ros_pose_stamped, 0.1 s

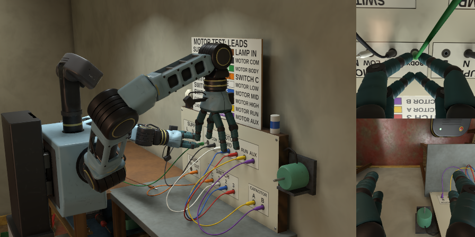R 320 -419 383, 0 0 -100, 0 100 0, 112, tips 19 -66 131, 19 66 131, -19 66 131, -19 -66 131. L 564 123 232, 98 0 -22, 0 100 0, 7, tips 18 11 131, 19 -12 131, -19 -9 131, -19 6 131. Base. Camera -310 -1424 691, 45 87 -20, 89 -46 -3
right_pose: {position: {x: 0.3201, y: -0.4194, z: 0.3834}, orientation: {x: 0.000, y: -1.000, z: -0.001, w: 0.001}}
right_gripper: {position: 0.1117}
right_thumb: {thumb_x: 0.0186, thumb_y: -0.0659, thumb_z: 0.1311}
right_index: {index_x: 0.0186, index_y: 0.0657, index_z: 0.1312}
right_middle: {middle_x: -0.0186, middle_y: 0.0657, middle_z: 0.1312}
right_ring: {ring_x: -0.0186, ring_y: -0.0657, ring_z: 0.1312}
left_pose: {position: {x: 0.5645, y: 0.1228, z: 0.2322}, orientation: {x: 0.000, y: 0.780, z: -0.001, w: 0.626}}
left_gripper: {position: 0.0071}
left_thumb: {thumb_x: 0.0183, thumb_y: 0.0114, thumb_z: 0.1313}
left_index: {index_x: 0.0186, index_y: -0.0120, index_z: 0.1308}
left_middle: {middle_x: -0.0186, middle_y: -0.0086, middle_z: 0.1311}
left_ring: {ring_x: -0.0186, ring_y: 0.0059, ring_z: 0.1315}
base: {forward: 0.0000, left: 0.0000, turn_left: 0.000}

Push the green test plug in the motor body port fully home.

right_pose: {position: {x: 0.3203, y: -0.4196, z: 0.3833}, orientation: {x: 0.000, y: -1.000, z: -0.001, w: 0.001}}
left_pose: {position: {x: 0.5645, y: 0.1229, z: 0.2324}, orientation: {x: 0.000, y: 0.778, z: 0.000, w: 0.628}}
left_gripper: {position: 0.0019}
left_thumb: {thumb_x: 0.0183, thumb_y: 0.0065, thumb_z: 0.1287}
left_index: {index_x: 0.0186, index_y: -0.0046, index_z: 0.1274}
left_middle: {middle_x: -0.0186, middle_y: 0.0004, middle_z: 0.1276}
left_ring: {ring_x: -0.0186, ring_y: -0.0022, ring_z: 0.1274}
base: {forward: 0.0001, left: 0.0000, turn_left: 0.000}
